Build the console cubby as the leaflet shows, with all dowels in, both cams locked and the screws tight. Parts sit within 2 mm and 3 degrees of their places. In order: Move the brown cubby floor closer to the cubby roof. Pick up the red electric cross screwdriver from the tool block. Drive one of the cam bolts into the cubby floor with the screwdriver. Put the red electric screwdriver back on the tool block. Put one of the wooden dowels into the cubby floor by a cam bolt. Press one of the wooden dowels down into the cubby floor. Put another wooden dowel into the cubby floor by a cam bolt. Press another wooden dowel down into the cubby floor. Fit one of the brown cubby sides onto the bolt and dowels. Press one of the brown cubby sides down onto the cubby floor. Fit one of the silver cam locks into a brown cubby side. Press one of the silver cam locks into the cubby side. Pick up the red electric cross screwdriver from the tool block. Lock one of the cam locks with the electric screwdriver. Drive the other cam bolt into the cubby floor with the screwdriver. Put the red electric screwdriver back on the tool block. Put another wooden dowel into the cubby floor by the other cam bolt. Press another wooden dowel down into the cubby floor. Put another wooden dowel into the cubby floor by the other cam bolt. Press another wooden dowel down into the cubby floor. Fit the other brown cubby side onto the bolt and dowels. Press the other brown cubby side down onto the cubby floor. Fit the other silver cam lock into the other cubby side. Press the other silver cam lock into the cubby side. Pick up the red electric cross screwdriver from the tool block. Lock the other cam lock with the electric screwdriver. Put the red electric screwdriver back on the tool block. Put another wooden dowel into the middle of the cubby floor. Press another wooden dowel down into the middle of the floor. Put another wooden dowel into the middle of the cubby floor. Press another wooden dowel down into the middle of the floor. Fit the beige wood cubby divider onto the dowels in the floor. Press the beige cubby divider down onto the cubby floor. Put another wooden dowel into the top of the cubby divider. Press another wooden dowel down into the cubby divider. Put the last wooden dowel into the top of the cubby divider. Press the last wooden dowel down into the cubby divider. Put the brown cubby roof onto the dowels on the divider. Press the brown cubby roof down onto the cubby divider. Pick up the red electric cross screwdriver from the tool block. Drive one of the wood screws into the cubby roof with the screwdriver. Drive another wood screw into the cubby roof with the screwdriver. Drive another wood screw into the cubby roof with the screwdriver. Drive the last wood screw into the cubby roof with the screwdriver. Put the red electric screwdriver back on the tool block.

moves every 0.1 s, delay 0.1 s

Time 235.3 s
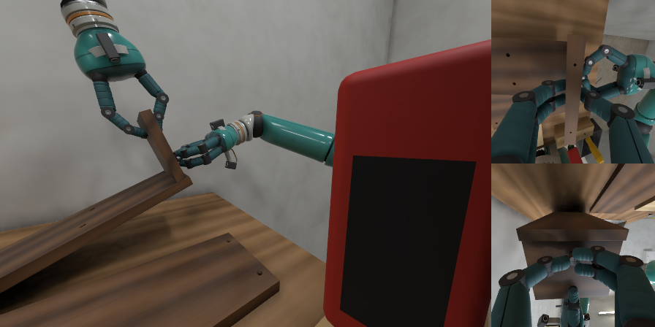C508 R463508335426535443563505422003t500488630i512507631m488509630e566509327 L455495327532592522576461552009t500513644i512486646m488486646e400457251

R498501498500501500500
R498501498
R498501498
R498501498
R498501498
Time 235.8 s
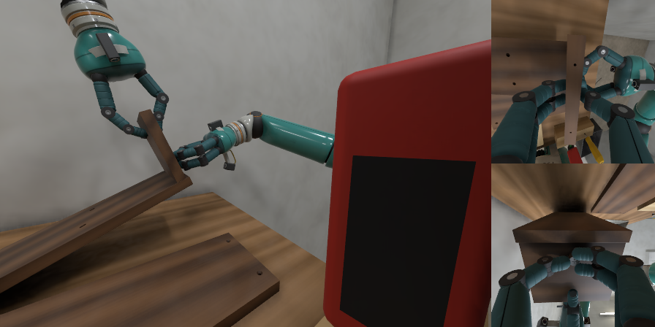C508 R462509333425536444562506421003t500488630i512507631m488509630e566510327 L455495327532592522576461552009t500513644i512486646m488486646e400457251

R498501499
R498501499i500499499m500498499
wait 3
Rt500501500i500499500m500499500
Rt500499500i500499500m500499500
Rt500498500i500502500m500502500
Rt500497500i500503500m500503500
